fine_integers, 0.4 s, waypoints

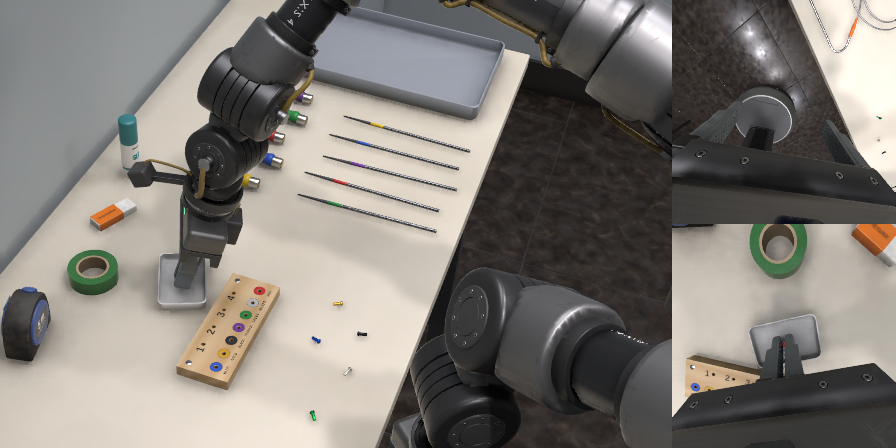R 505 -576 820, 25 -9 -97, -34 -94 0, 5. L 452 -71 936, 0 0 -100, 0 -100 0, 110. Camera 803 334 1788, -36 -64 -67, -90 43 6
50460,-57631,82002,30241,-5379,4018,479,45162,-7134,93627,-31406,4,6,11000

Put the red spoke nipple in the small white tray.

50436,-57606,81974,30246,-5377,4005,1979,45168,-7136,93624,-31410,4,5,11000
